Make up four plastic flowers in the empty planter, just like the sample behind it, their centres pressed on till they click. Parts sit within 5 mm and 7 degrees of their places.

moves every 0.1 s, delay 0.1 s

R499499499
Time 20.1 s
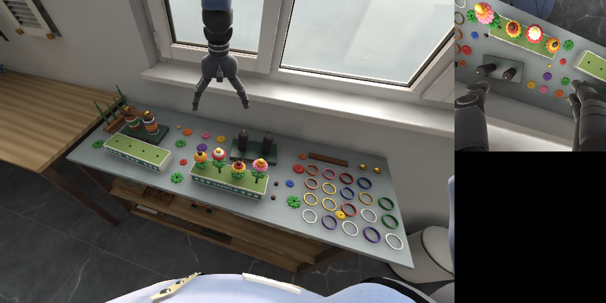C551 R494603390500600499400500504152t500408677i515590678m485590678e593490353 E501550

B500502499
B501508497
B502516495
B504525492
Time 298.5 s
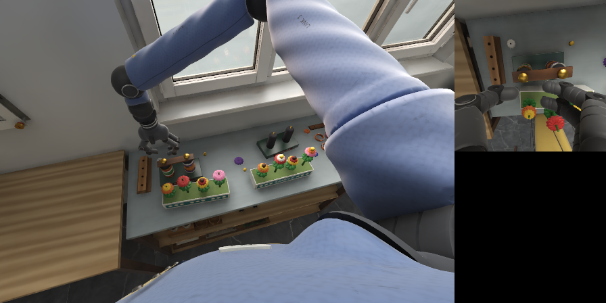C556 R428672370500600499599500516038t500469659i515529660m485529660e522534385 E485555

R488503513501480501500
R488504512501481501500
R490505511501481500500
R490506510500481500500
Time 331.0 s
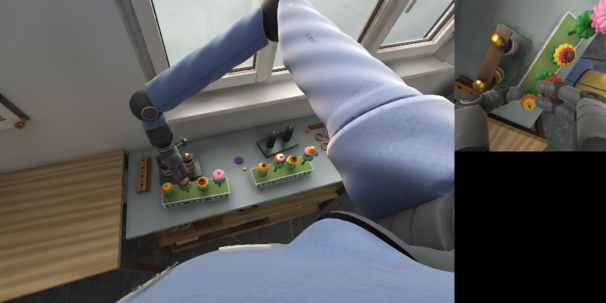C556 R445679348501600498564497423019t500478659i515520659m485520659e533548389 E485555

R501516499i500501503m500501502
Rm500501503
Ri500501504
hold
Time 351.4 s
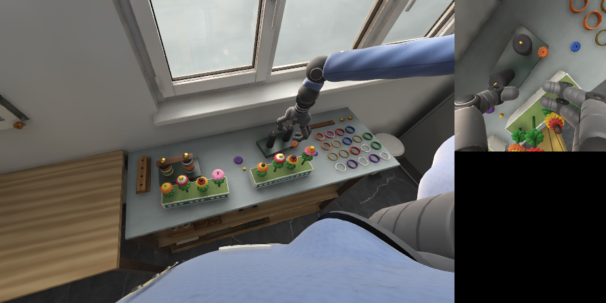C556 R581686402500600503585502448038t500469659i515529660m485529660e656546342 E485555

R514518503502481499500
R514518503501481499500
R513518504501481499500
R513518504502481500500
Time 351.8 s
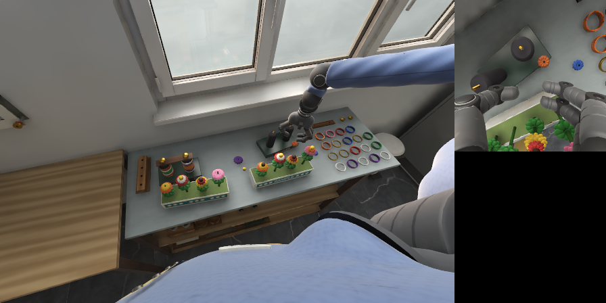C556 R587694404500600504596501473038t500469659i515529660m485529660e657550341 E485555

R513518503502481500500
R514518504501481500500
R513517504501482499500e502513497
R514518504502482499500e503516495
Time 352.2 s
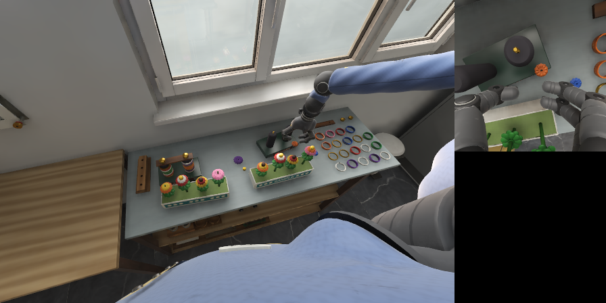C556 R592702406499600505600501501038t500469659i515529660m485529660e658553340 E485555

R514518503502481499500
R513517503502482500500
R511515503501484500500
R508510502501488500500
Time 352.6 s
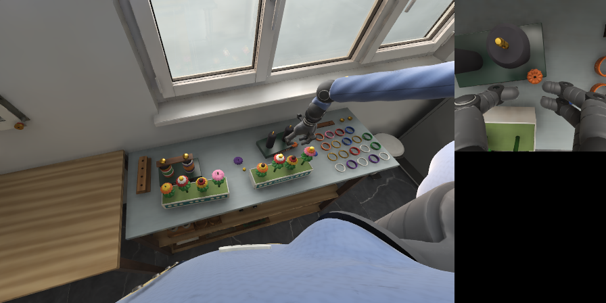C556 R598711407498600506597501526038t500469659i515529660m485529660e659558339 E485555

R505506501501492500500
R502501500
hold
hold
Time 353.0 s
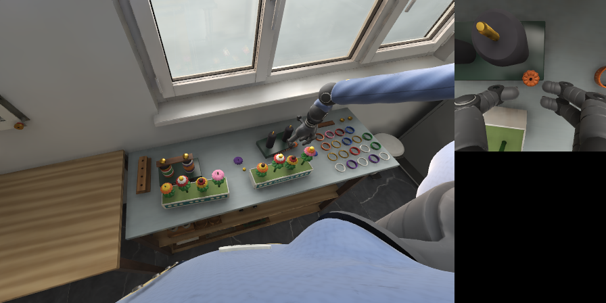C556 R600713408497600506594501533038t500469659i515529660m485529660e659559338 E485555

hold
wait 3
R497507504
R495515509
R495517510
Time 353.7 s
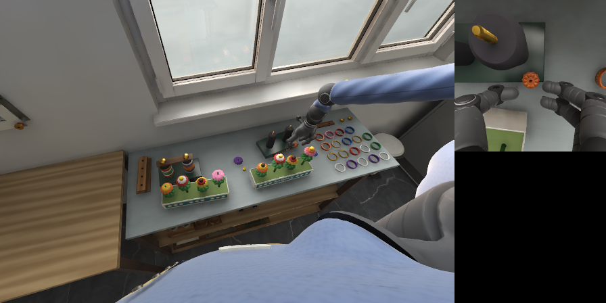C556 R599717410497600506594501533038t500469659i515529660m485529660e657561341 E485555

R496514507
R498511502
R499508499
hold
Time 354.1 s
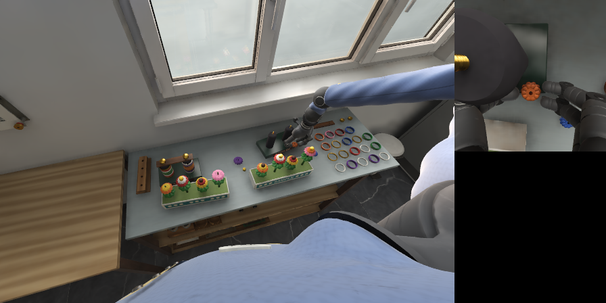C556 R598721412497600507594501533037t500470658i515530659m485529660e654563344 E485555

R500505499
hold
Rt500499502
Ri500499502
Rt500499503
Ri500499503
hold
Rt500503502i500497502m500496500
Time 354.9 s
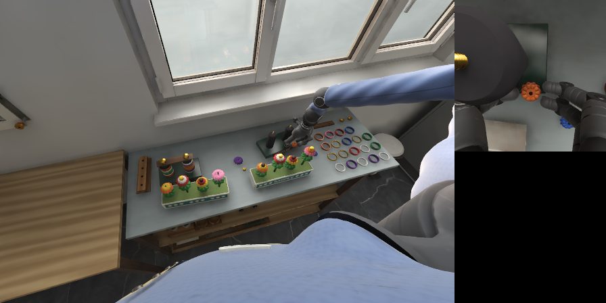C556 R598721413497600507594501533038t500469658i515530659m485529660e654563344 E485555

R499503499t500504501i500496501m500495500
R500501499m500495500
Ri500496501m500495500
Rt500502501i500496501m500495500
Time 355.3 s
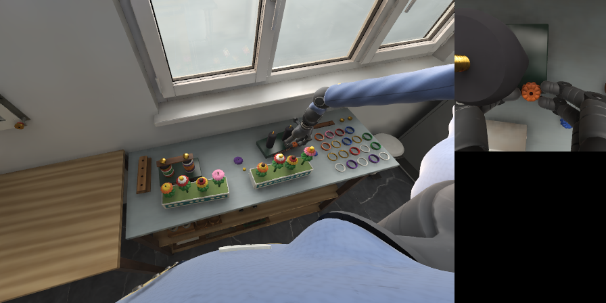C556 R598721412497600506594501533030t500472658i515526659m485524660e654563344 E485555

Rt500498501i500496501m500499500
Rt500497501i500496501m500501500
Rt500499500i500501500m500498499
R499501498t500502500i500499500m500497499
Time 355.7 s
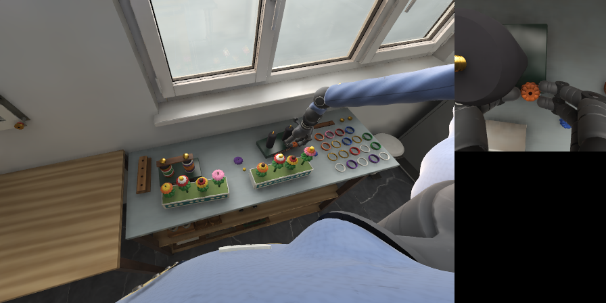C556 R598721412497600507595501533029t500471657i515523659m485523661e654563344 E485555

Ri500501500
Ri500499500m500497499
R499499498
R500493498
R500483498e502493499
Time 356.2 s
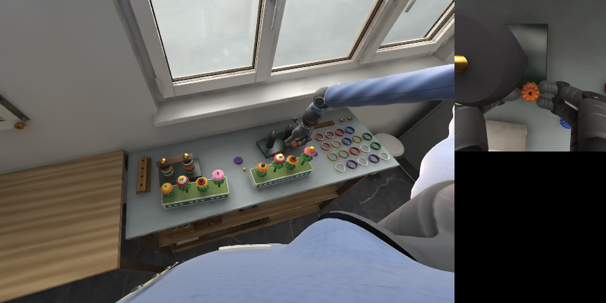C556 R598721412497600507595501533028t500472657i515523659m485522660e654563343 E485555

R499470498t500502500e505486497
R497459497e510484491
R494450495e511484489
R489444492e510480490
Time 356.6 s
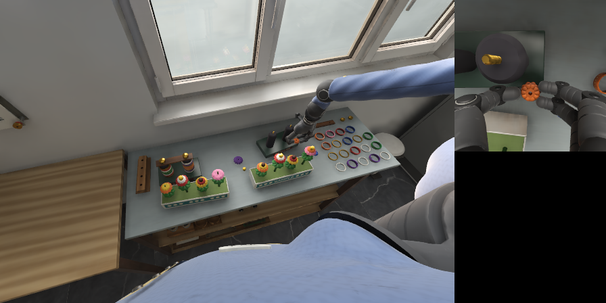C556 R598707411497600507595500533028t500472658i515523659m485522660e659555339 E485555

R482445488t500503499e507483492
R476448484i500498500m500497499e506487494
R470453480e501488498
R465459477e498489502
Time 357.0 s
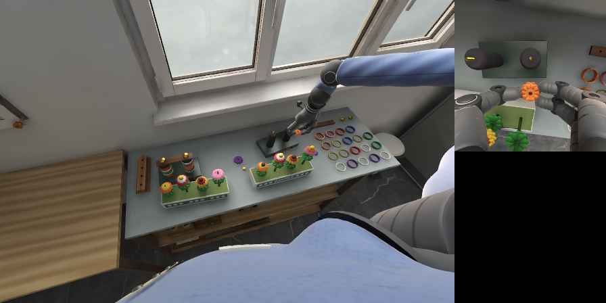C556 R589685407497600508595500533027t500473658i515523659m485522660e662548335 E485555

R464467477499504499500e493491508
R464474477499510500500e490494511
R465481477499515500500e490496512
R465484476499518500500e486496516
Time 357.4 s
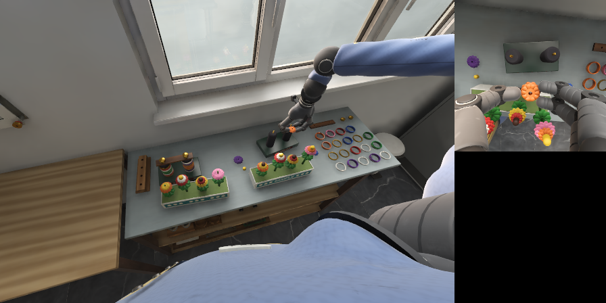C556 R577673399498600508596500526027t500472658i515523660m485522660e661544337 E485555

R461487474499520500500e482496520
R459489473499520500500e481498521
R455491471499519500500e476499525
R452493468499518500500e470499529
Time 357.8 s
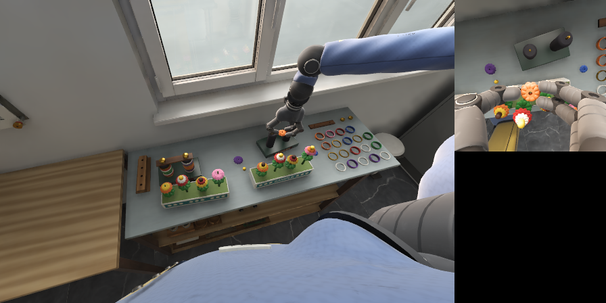C556 R559667388500600507600500495027t500472658i515523660m485522660e651542348 E485555

R451496468499517500500e466499531
R450497467500517501500e463499531
R449497467500516501500
R450500466499517500500
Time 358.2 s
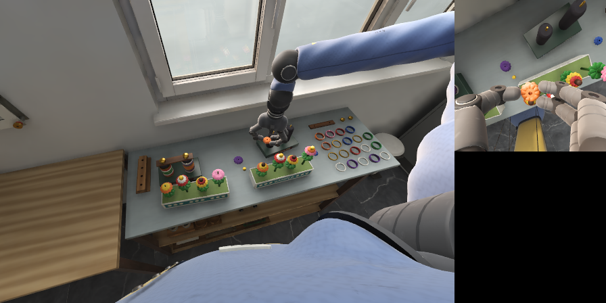C556 R539667375502600508596500471027t500472658i515523660m485522660e634542363 E485555

R451500468499518500500
R452500469499519500500e447500530
R456500471499519500500e444487527
R460500473500519500500e446486523
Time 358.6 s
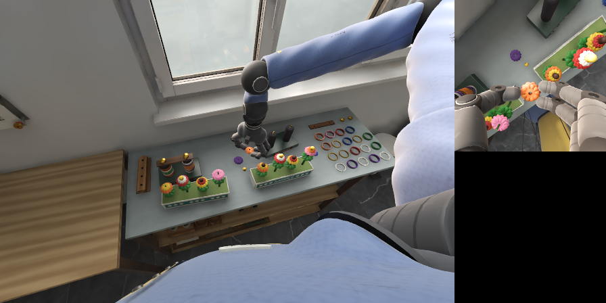C556 R519667362504600506585500447027t500472658i515523660m485522660e609540377 E485555

R464500476500520501500e452489517
R466500477499519501500e452483515
R464501476499514500500e446489514
R459502474500508500500e445500513
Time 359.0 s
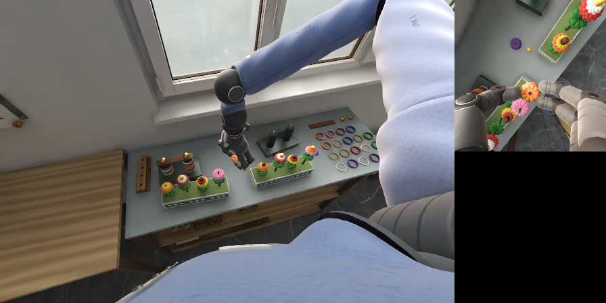C556 R504668353505600505567500426027t500472658i515523660m485522660e585535385 E485555

R457507471500504500500e445512511
R459507473e448512508
R470509479i500499500m500498500e464514505
R481510486e480512503
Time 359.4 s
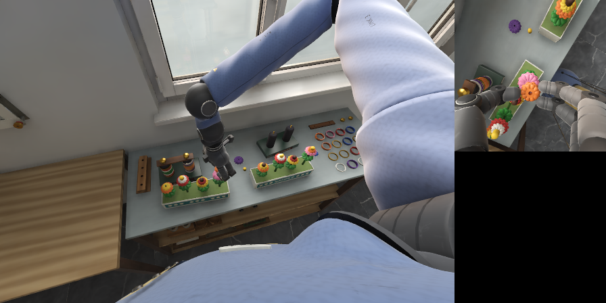C556 R489670344506600505563500422027t500472658i515523660m485522660e567537388 E485555

R492506494
hold
hold
hold
